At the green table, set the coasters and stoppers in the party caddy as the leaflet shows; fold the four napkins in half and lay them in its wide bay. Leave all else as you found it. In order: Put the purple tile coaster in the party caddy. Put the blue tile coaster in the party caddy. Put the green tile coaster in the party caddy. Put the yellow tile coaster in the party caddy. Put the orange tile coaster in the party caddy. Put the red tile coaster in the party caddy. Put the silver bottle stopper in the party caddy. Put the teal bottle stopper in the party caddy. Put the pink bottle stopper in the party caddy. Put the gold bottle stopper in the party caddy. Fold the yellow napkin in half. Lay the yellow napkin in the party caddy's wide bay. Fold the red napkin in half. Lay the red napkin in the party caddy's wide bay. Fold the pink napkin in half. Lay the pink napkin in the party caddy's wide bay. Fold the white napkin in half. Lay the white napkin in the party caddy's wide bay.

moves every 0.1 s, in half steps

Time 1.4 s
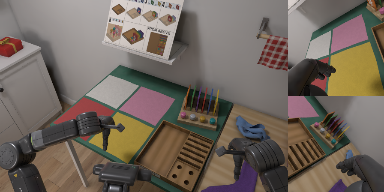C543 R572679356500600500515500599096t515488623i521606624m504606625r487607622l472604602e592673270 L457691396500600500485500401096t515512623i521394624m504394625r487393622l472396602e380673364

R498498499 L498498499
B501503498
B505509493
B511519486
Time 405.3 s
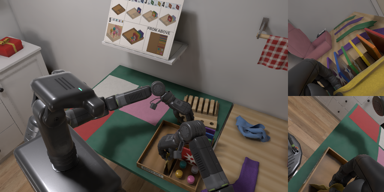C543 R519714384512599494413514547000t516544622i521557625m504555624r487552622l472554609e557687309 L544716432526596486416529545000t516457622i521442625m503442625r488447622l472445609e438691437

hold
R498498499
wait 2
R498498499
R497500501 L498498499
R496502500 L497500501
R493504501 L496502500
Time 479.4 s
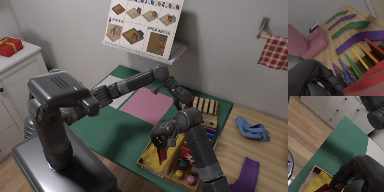C543 R511697386505600497413506549000t516542622i521556625m504558625r488552622l473555609e552687316 L540697433510599495413511548000t517456622i522442626m504444625r488449622l473446609e443677442

R523510489 L511512496498496495500
R519510487 L511514492497498496500
R519510487498500499500 L511514490498500495500
R517510488 L511512492498500495500
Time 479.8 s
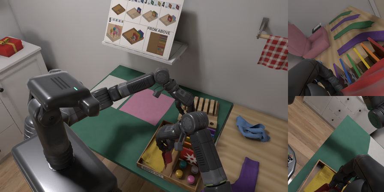C543 R516699384505600498412506547000t516542622i521556625m504558625r488552622l473555609e553687312 L542700432513599493413515547000t517456622i522442626m504444625r488449622l473446609e443680440

R516508490 L510512493
R512506493499500497500 L507510494499500497500
R507504494 L505506494499500497500
R504502495
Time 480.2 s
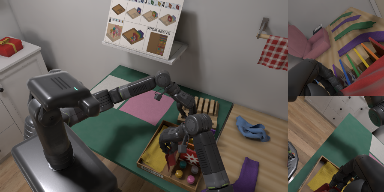C543 R519701382506600497412507547000t516542622i521556625m504558625r488552622l473555609e553688310 L544702431515599492413517547000t517456622i522442626m504444625r488449622l473446609e444682439

hold
L498498499
hold
hold
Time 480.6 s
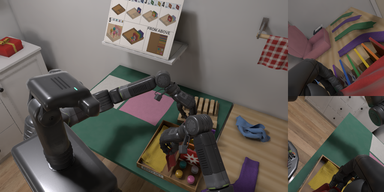C543 R520701382506600497412507547000t516542622i521556625m504558625r488552622l473555609e553688309 L544703431515599492413517546000t517456622i522442626m504444625r488449622l473446609e444682439

hold
hold
R497498501
hold
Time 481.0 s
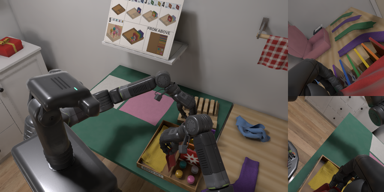C543 R520701382506600497412507547000t516542622i521556625m504558625r488552622l473555609e553688310 L544703431515599492413517547000t517456622i522442626m504444625r488449622l473446609e444682439

hold
hold
hold
hold
